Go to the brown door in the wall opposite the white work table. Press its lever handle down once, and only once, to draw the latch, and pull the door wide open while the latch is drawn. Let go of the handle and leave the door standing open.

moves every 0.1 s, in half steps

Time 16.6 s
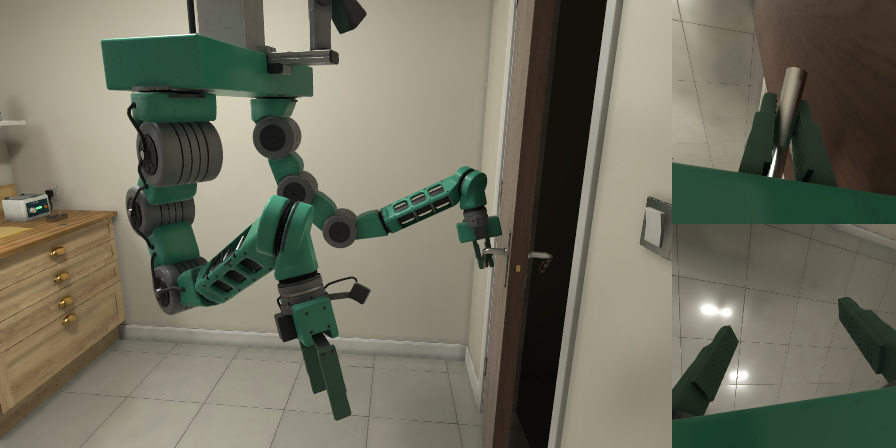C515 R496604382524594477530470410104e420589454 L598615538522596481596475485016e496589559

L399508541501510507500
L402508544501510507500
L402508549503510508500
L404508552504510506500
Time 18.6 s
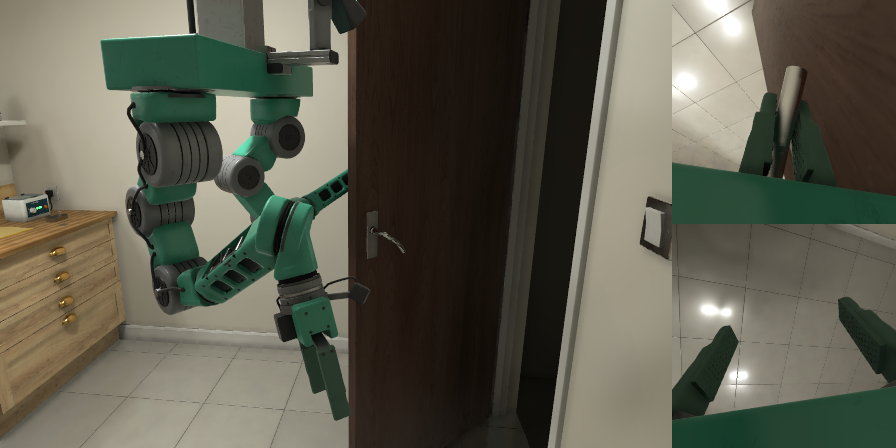C515 R496604382524594477530470410104e420589454 L519615603506596472569476432016e449579558

L483506527
Re500502500 L491504514505494504500e497482496
L495506506
hold
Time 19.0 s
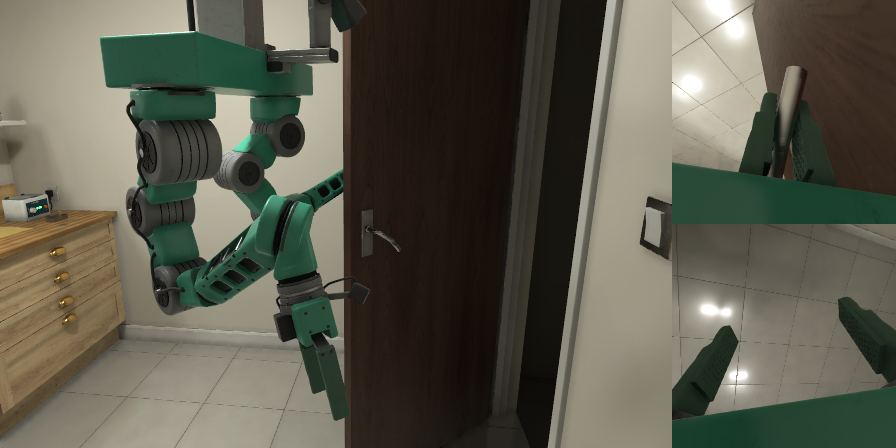C515 R496604382524594476530469410104e420589454 L517615606505596472568476430016e449575558

hold
hold
hold
L499504502 B499501500
L500504500 B499502499
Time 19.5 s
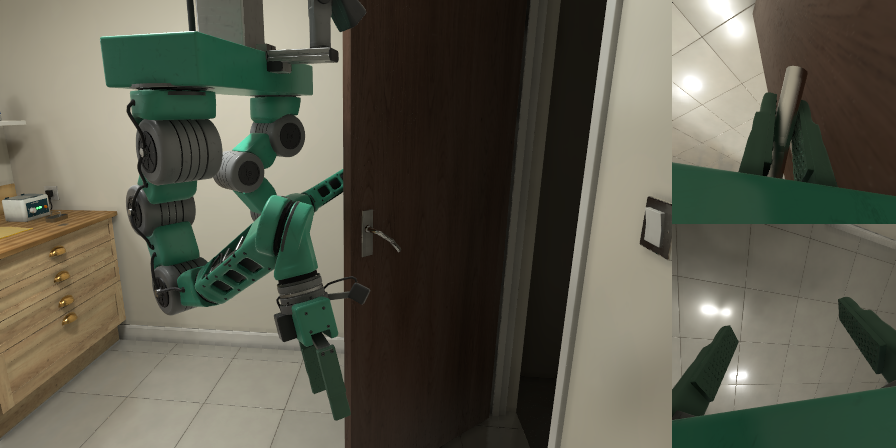C515 R496604382524594476530469410104e420589455 L517615606505596472568476430016e449575558

L501504498 B498503499
L503506495 B497503500
L505506494 B496504500
L504506491 B495505500
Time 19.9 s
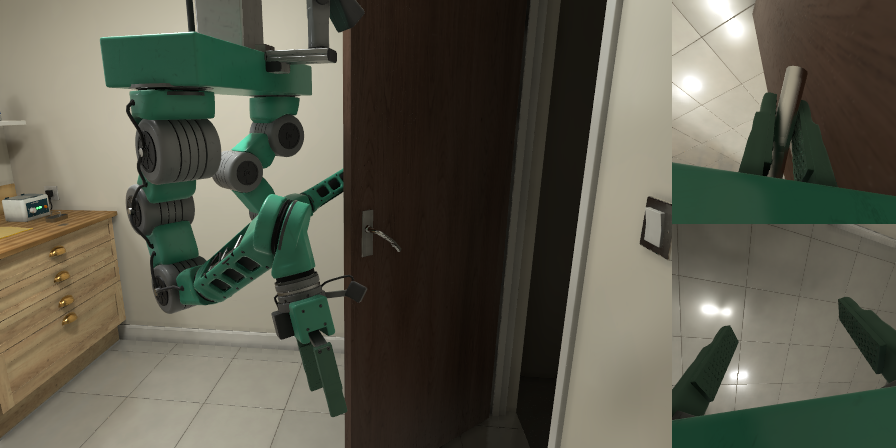C515 R494604384524594476530469410104e419589456 L517615606506596472568476430016e448576559

L505506489 B495506500
L506506487 B494506500
L509506486 B493507500
L509506485 B493508500
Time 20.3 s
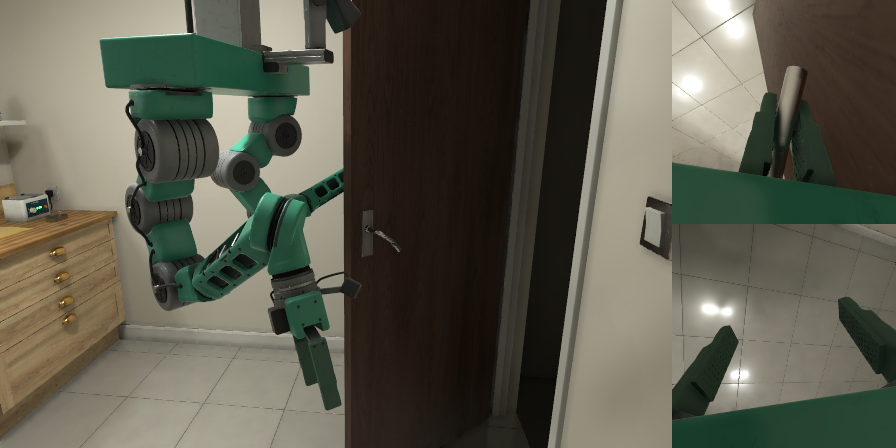C515 R492604388524594476530469410104e417589459 L517615606505596472568476430016e445577562

L508506484 B492508500
L511504481 B492509500
L512506479 B491510500
L513506477 B490510500
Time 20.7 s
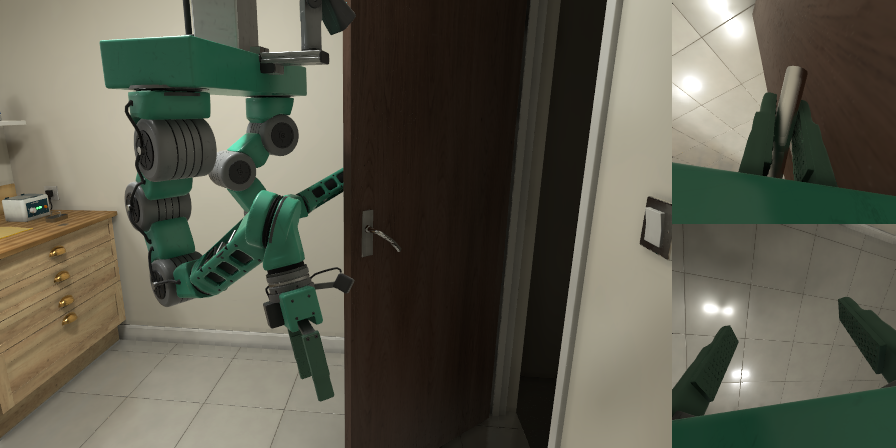C515 R490604392524594476530469410104e414589464 L517615606506596472568476430016e442578567

L513506477 B490510499
L511506476 B490511499
L515506474 B489512500
L515506474 B489512500
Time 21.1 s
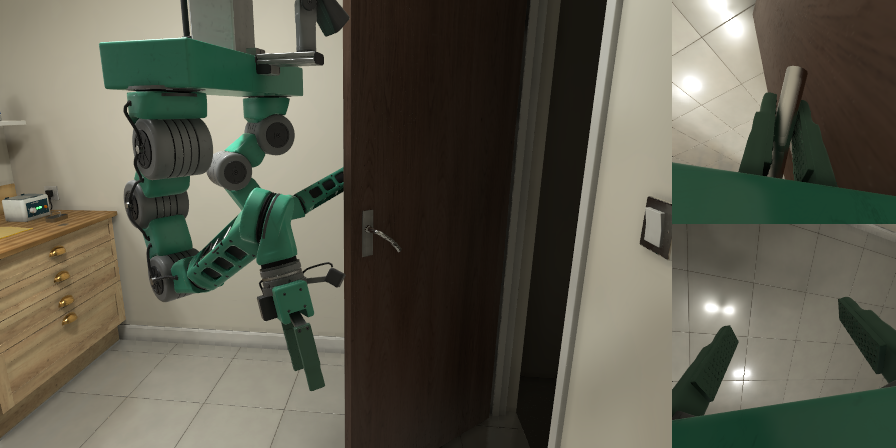C515 R486604398524594476530469410104e411589470 L517615606506596473568476431016e438580573

L515506474 B489512500
L515506472 B489512500
L515506472 B488512500
L515506472 B488512499
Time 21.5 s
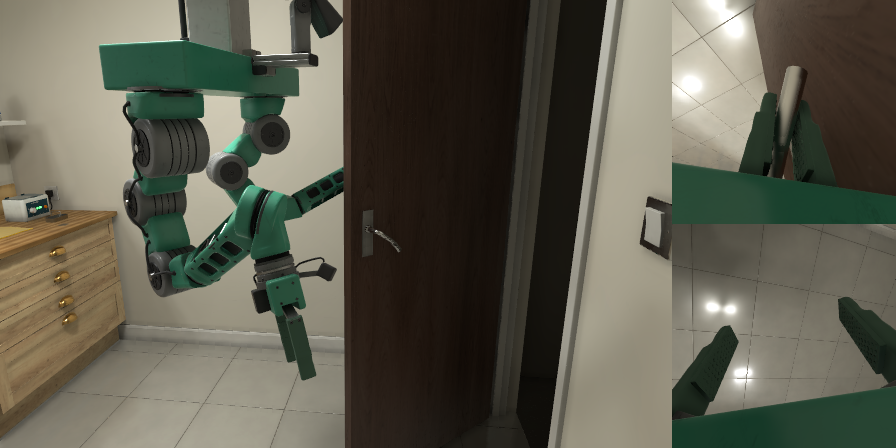C515 R483604404524594476530469410104e407589476 L517615606506596473568476431016e434582580

L515506472 B488513499
L516506470 B488513500
L515504472 B488512500
L515506472 B488512500
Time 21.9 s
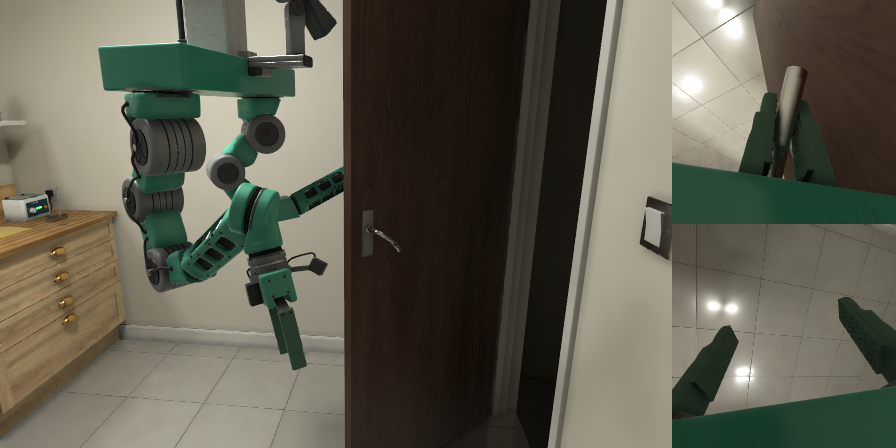C515 R479604411524594476530469410104e404589483 L517615606506596473568476431016e431584588

L514506471 B489512500
L514506471 B489512500
L513504473 B489512500
L513504473 B489512499
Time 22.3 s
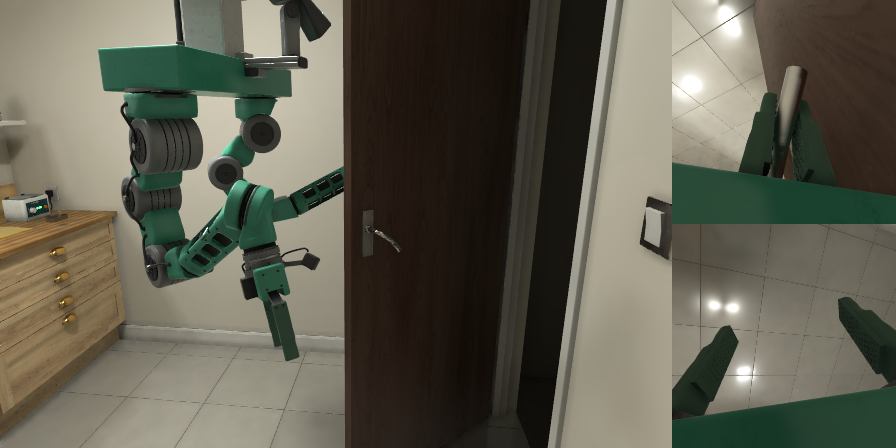C515 R475604417524594476530469410104e400589489 L517615606506596473568476431016e429585595

L512504475 B490511499
L511506476 B490510500
L511506476 B490510500
L510506478 B491510500
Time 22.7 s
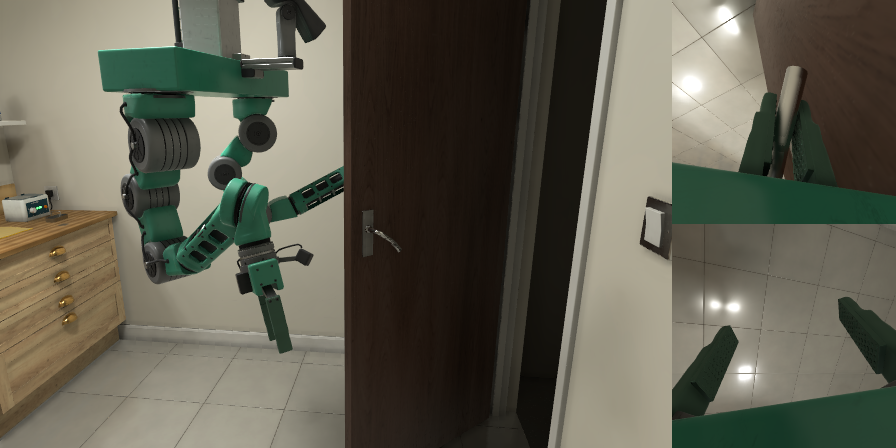C515 R472604422524594476530469410104e397589494 L517615606506596473568476431016e427586601

L509504480 B492509500
L509504480 B492508500
L508504482 B493508500
L506506483 B493507500
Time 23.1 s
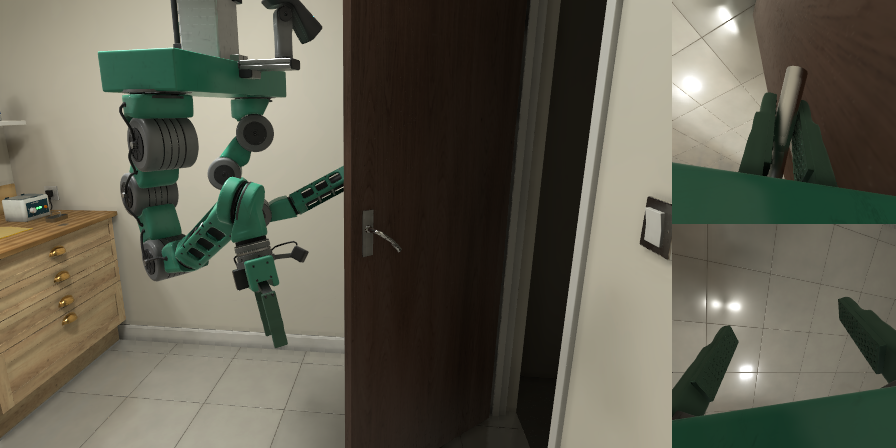C515 R470604426524594476530469410104e395589499 L517615606506596473568476431016e427587607

L507506485 B494507500
L503506488 B495506500
L504504491 B495505500
L503504493 B496504500
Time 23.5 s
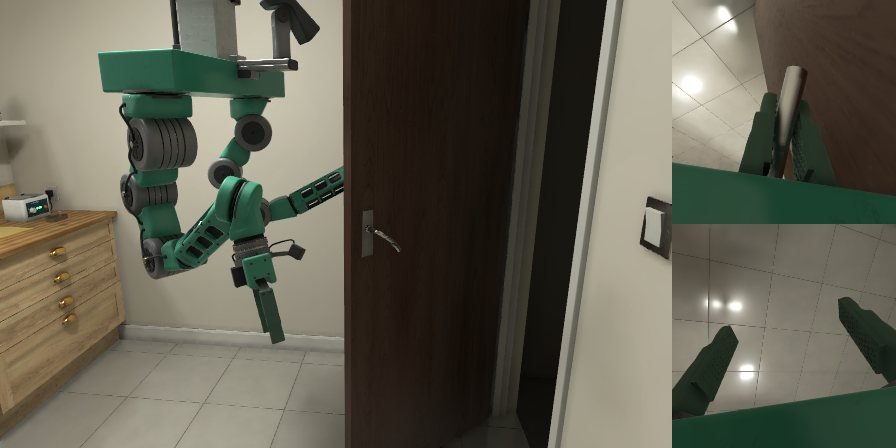C515 R468604430524594476530469410104e393589502 L517615606506596473568476431016e426588610

L501504494 B497503500
L501504494 B498502500
B498502500
hold
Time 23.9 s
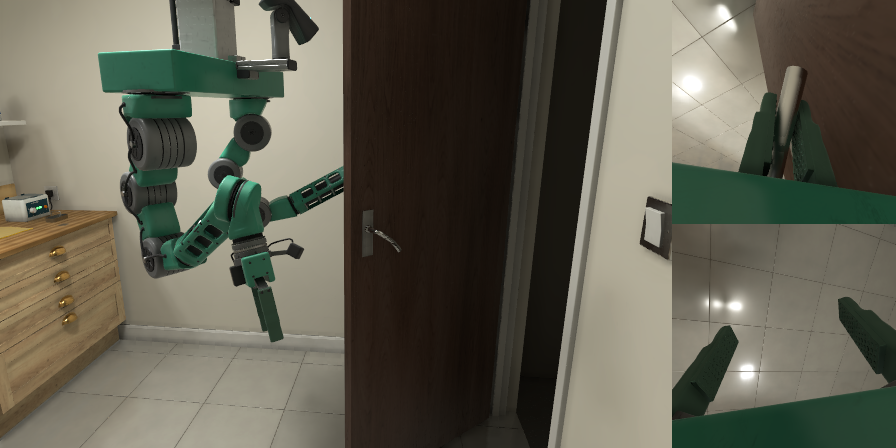C515 R468604431524594476530469410104e392589503 L517615606505596473568476431016e426588611

L498504504
L498504504503492504500
L500504500 B499501500
L502504496 B497503500
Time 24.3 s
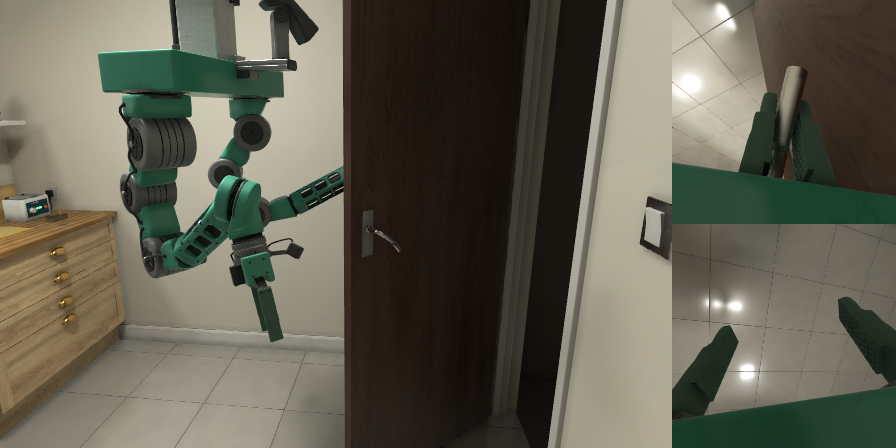C515 R467604431524594476530469410104e392589504 L517615606506596472568476431016e426588612

L502504496505494504500 B496504500
L503506495 B496504500
L503506493 B496505500
L506506487 B495506500
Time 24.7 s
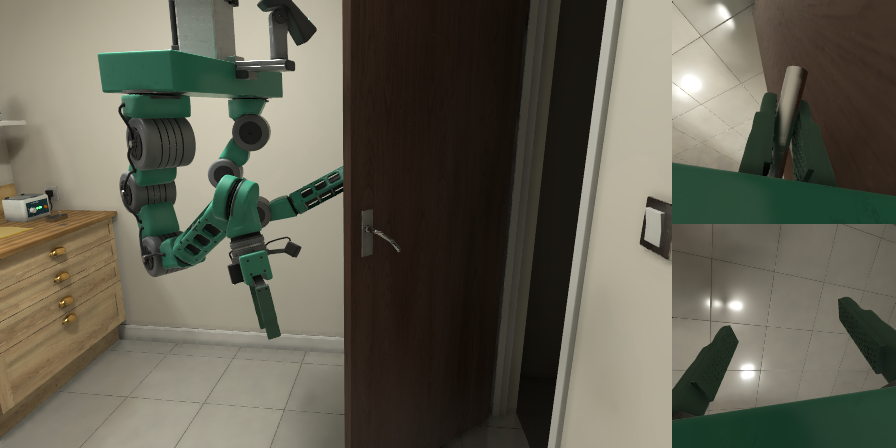C515 R466604433524594476530469410104e391589506 L517615606506596472568476431016e426589614

L508504488 B494507500
L509504486 B493507500
L509506486 B493508500
L510506483 B492509500
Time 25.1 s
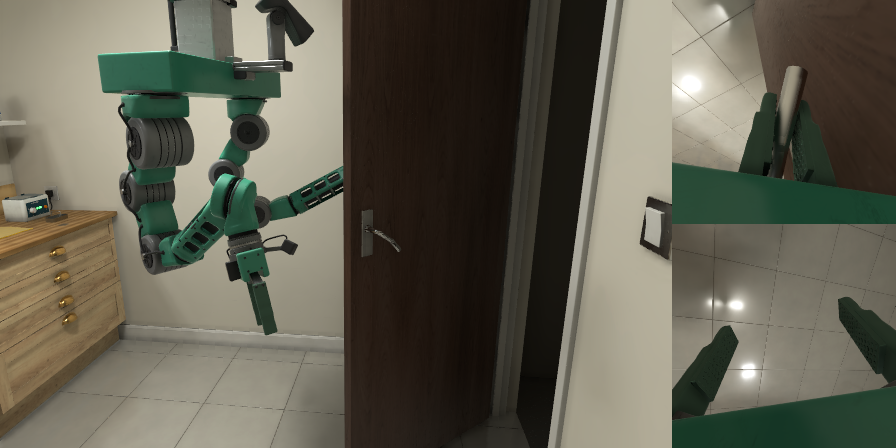C515 R464604437524594476530469410104e389589509 L517615606506596472568476431016e426589618

L511506481 B491509500
L512506479 B491509500
L512506479 B491510500
L514506475 B490511500
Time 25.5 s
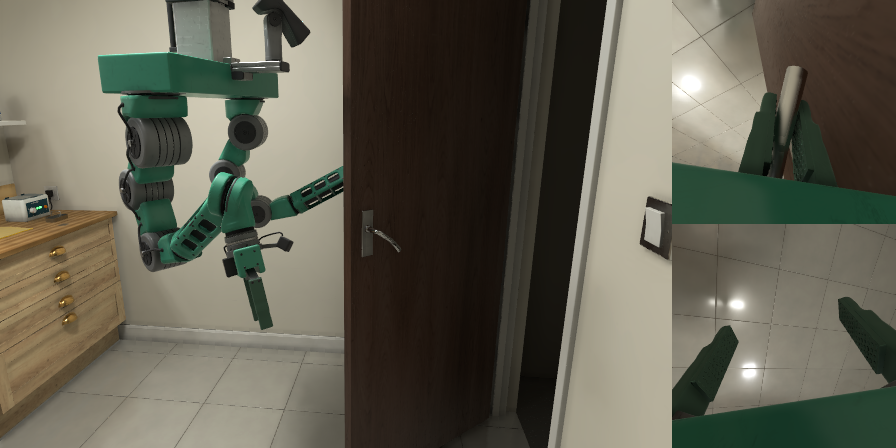C515 R461604442524594476530469410104e386589514 L517615606506596472568476431016e426590623

L514506475 B490511500
L514506475 B489512500
L514506475 B489512500
L514506475 B489512500
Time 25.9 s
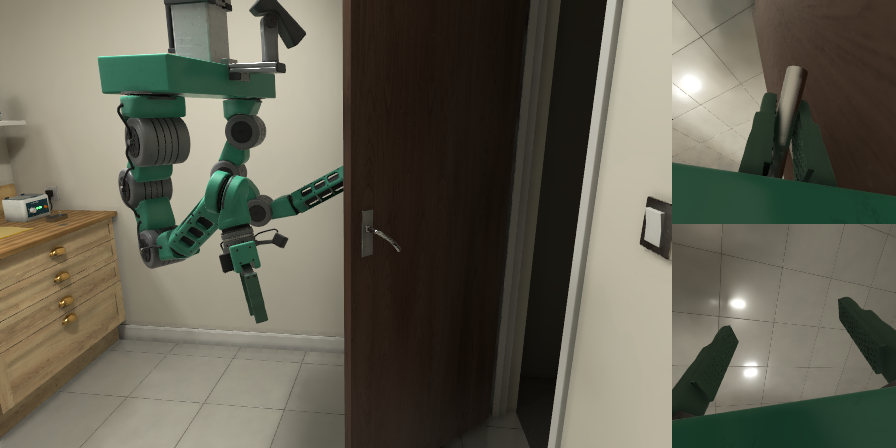C515 R458604448524594476530469410104e383589520 L517615606506596472568476431016e426590628

L514506474 B489512500
L515506472 B488512500
L515506472 B488513500
L515506472 B489513500
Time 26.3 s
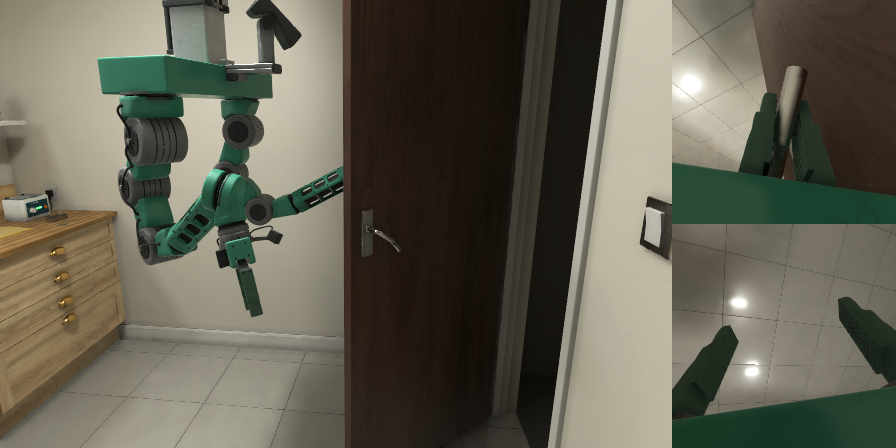C515 R454604455524594476530469410104e379589527 L517615606506596472568476431016e426590634

L515506472 B489513500
L517506473 B488512500
L517506473 B488512500
L514506474 B489512500
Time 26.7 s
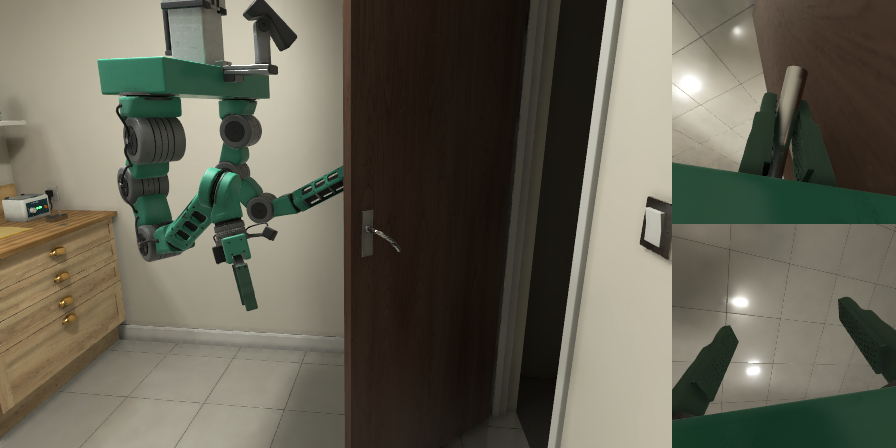C515 R450604461524594476530469410104e375589533 L517615606506596472568476431016e427590639

L514506474 B489512500
L514506475 B489512500
L514506475 B489511500
L513506477 B490511500
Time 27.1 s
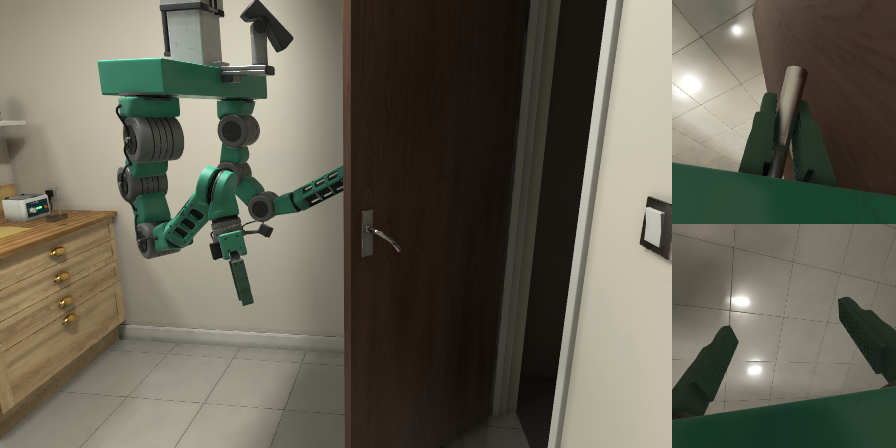C515 R447604467524594476530469410104e372589539 L517615606506596472568476431016e428590643

L513506477 B491511500
L513506477 B491510500
L514506480 B491509500
L510506483 B491509500
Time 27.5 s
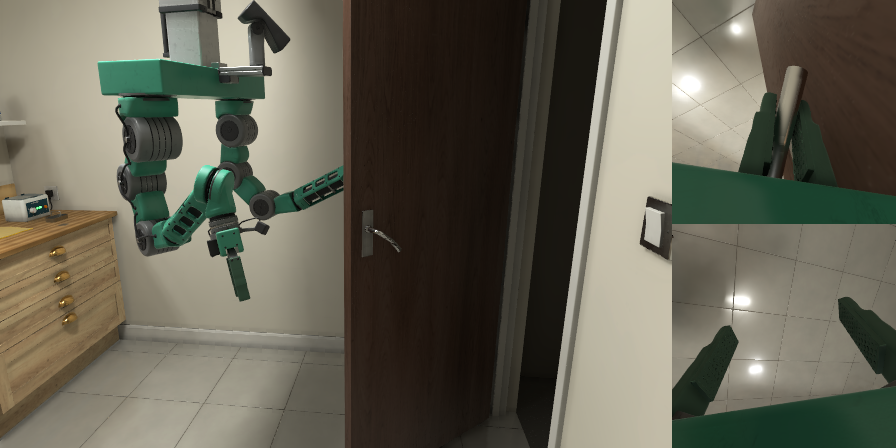C515 R444604472524594476530469410104e369589545 L517615606506596472568476431016e428589646

L510506483 B492509500
L509506485 B493508500
L508506488 B494507500
L508506488 B494506500
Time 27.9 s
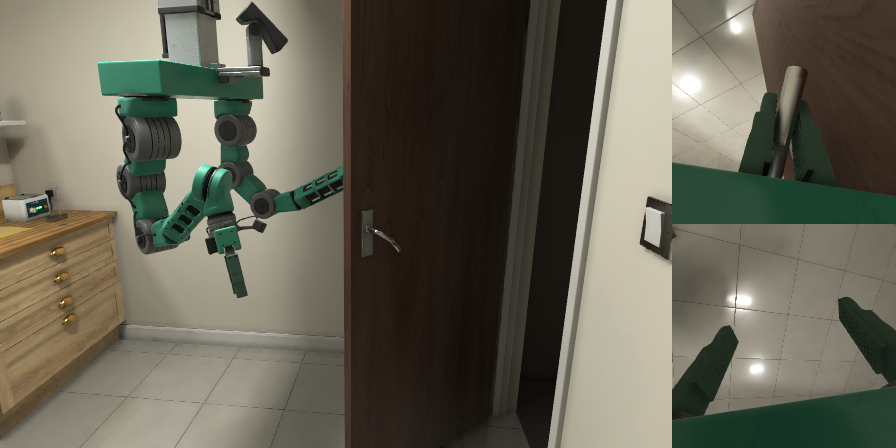C515 R442604476524594476530469410104e367589549 L517615606506596472568476431016e429588649

L507506490 B495505500
L506506492 B496505500
L503506493 B497504500
L504506497 B497503500
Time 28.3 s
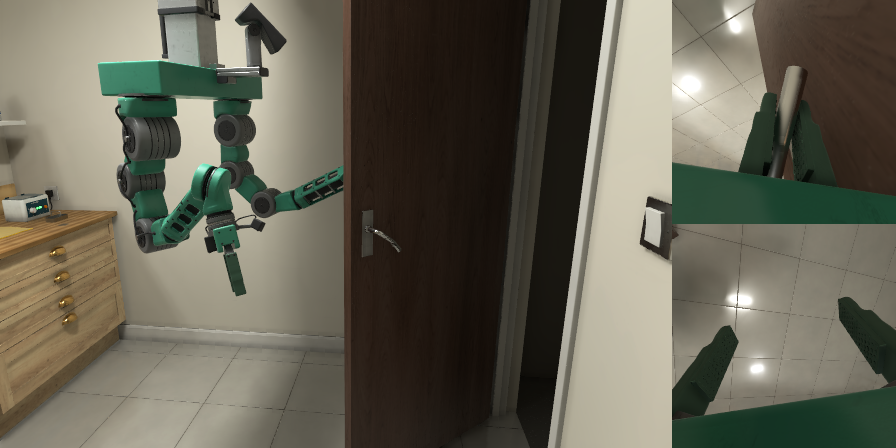C515 R441604479524594476530469410104e366589551 L517615606506596472568476431016e429588650

L503506499 B498502500
B498501500
L499504502
L500504500 B499502500
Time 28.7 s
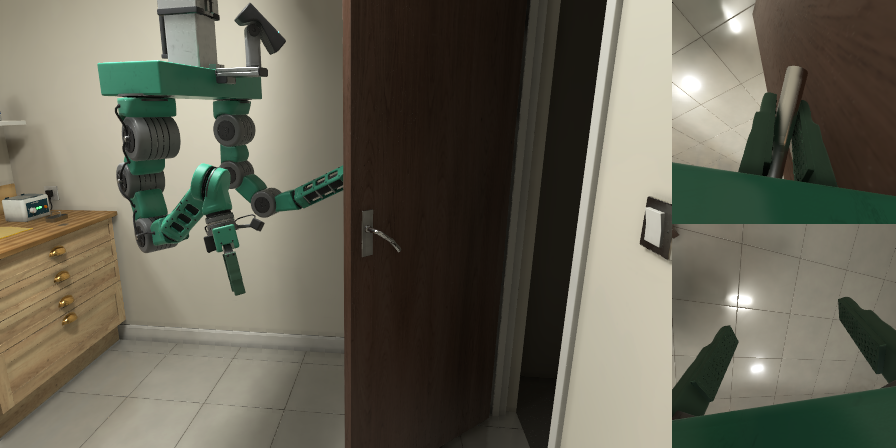C515 R441604479524594476530469410104e365589552 L517615606506596472568476431016e429588651

L501504494 B497504500
L506504487 B494506500
L509506485 B492508500
L508506482 B491509500
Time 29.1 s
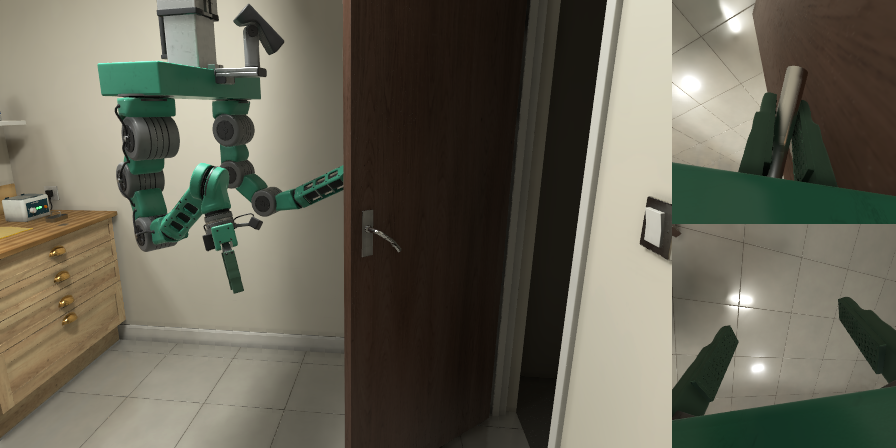C515 R439604483524594476530469410104e364589555 L517615606506596472568476431016e429587652

L508504482 B491509500
L508504484 B492508501
L506504487 B494507500
L503506493 B496505500
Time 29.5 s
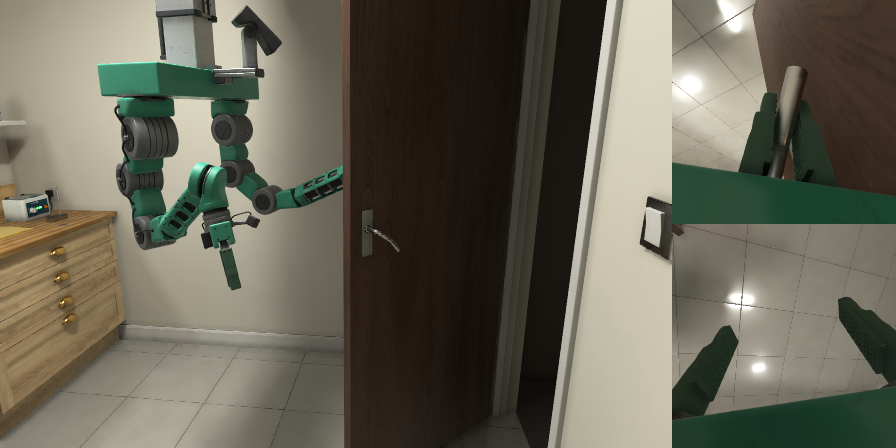C515 R436604487524594476530469410104e361589559 L517615607506596472568476431016e430586655

L502504496
hold
L500506500
L500506500 B499501500
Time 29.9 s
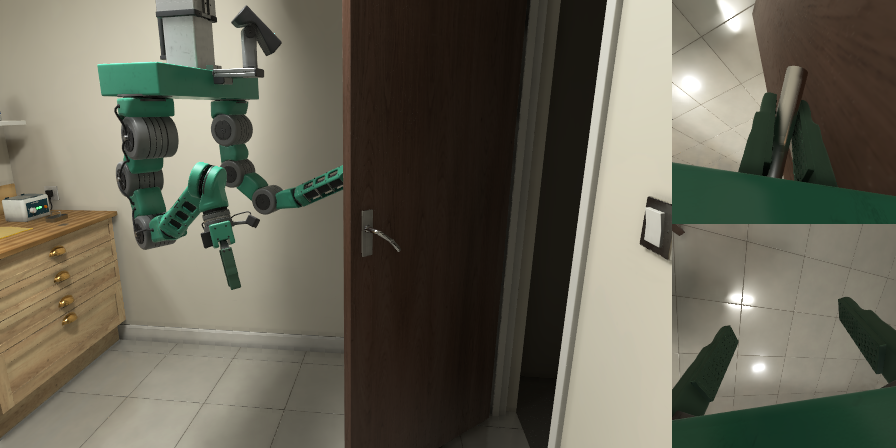C515 R437604487524594476530469410104e361589560 L517615606506596472568476431016e430586655

L501506498
L500506500 B498502500
L501506498 B497503500
L502506496 B497504500
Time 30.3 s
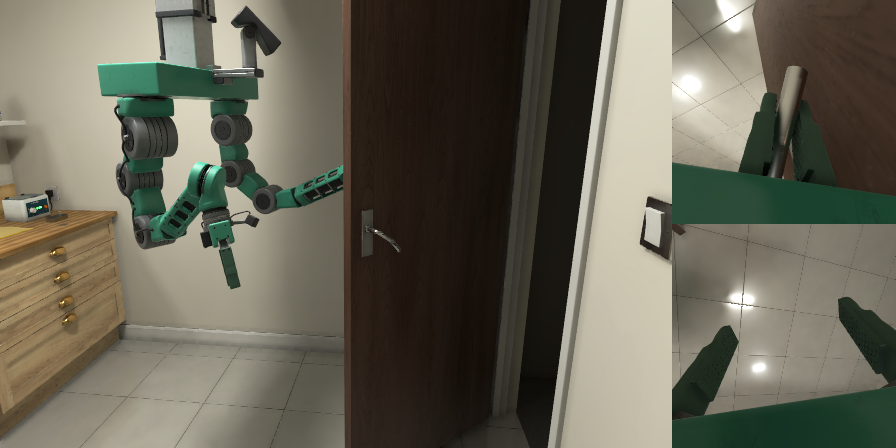C515 R436604488524594476530469410104e360589561 L517615606506596472568476431016e430585656

L502504496 B497504500
L503504495 B496504500
L503504493 B496504500
L504506491 B496504500
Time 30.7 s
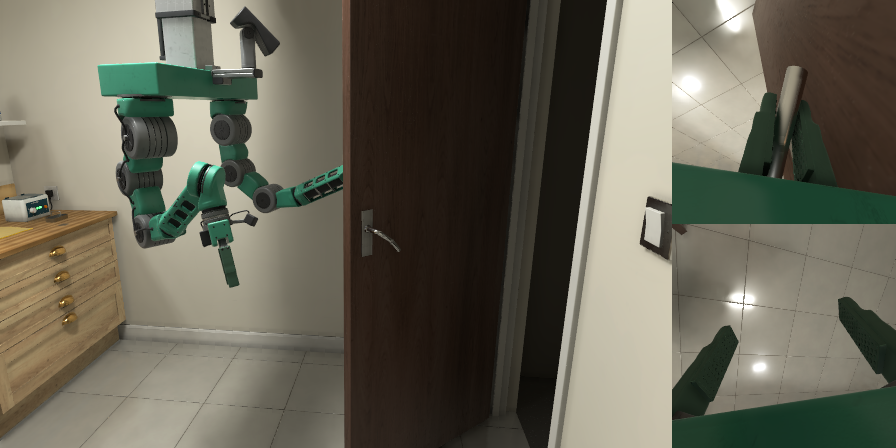C515 R435604490524594476530469410104e359589563 L517615606506596472568476431016e430585657

L504506491 B495505500
L505504489 B495505500
L505504489 B495506500
L506506487 B494506500
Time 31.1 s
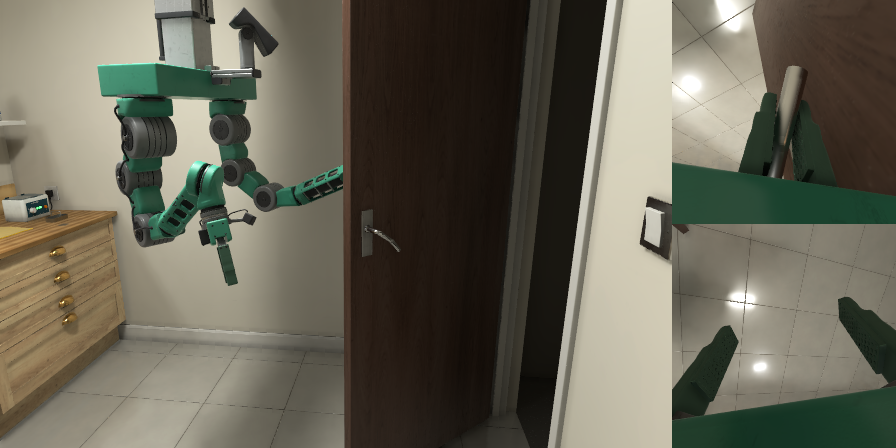C515 R433604493524594476530469410104e358589566 L517615606506596472568476431016e430584658

L506506487 B494506500
L506506487 B494506500
L507504485 B494507500
L507504486 B493507500
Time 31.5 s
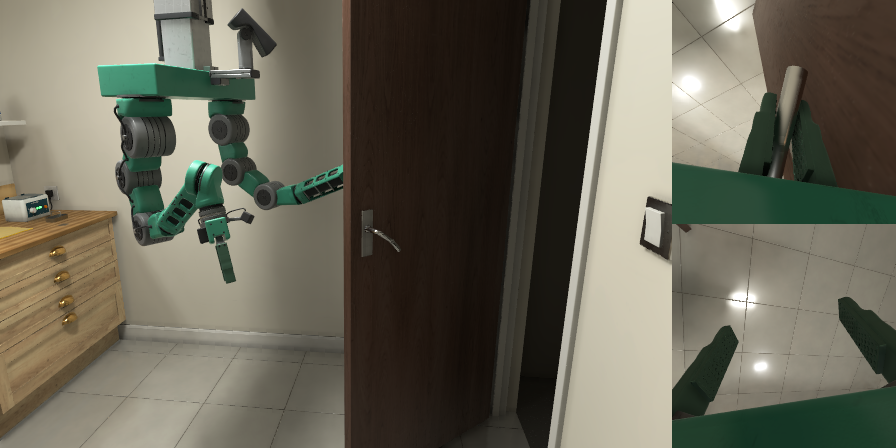C515 R431604497524594476530469410104e356589569 L517615606506596472568476431016e430583660

L508506484 B493507501
L507506485 B493507501
L508504484 B493508500
L508504484 B492508500
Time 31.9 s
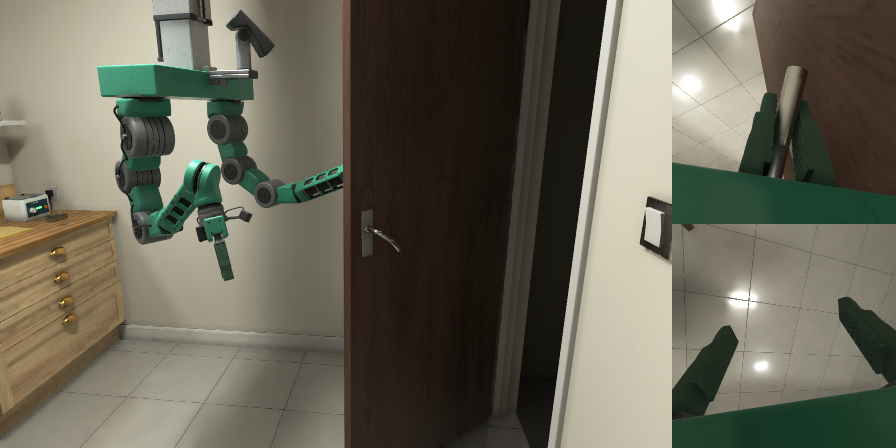C515 R429604501524594476530469410104e354589573 L517615606506596472568476431016e431581662

L508506484 B492508500
L508506484 B493508500
L508506484 B493508500
L508506482 B492508500
